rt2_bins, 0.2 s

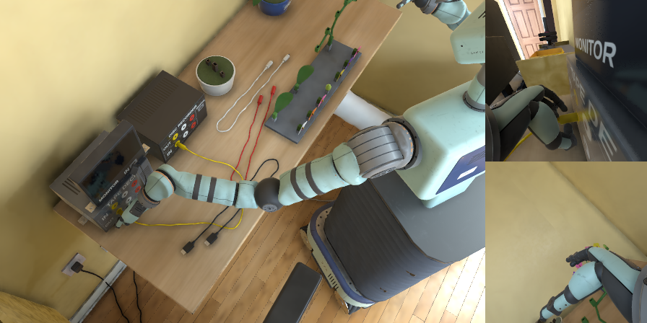R 490 -126 325, 7 99 12, 98 -9 19, 81, tips 13 -10 103, 18 89 104, 3 90 105. L 310 841 34, 44 40 -80, 67 -74 0, 13, tips 8 -21 90, 14 -55 92, 6 -37 54. Base. Camera -212 700 1182, 41 -20 -89, -44 -90 0

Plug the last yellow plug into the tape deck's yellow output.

0 128 128 128 128 128 128 0 128 128 128 128 128 128 128 128 128 119 122 140 128 128 128 195 130 126 128 128 129 128 128 128 130 128 128 128
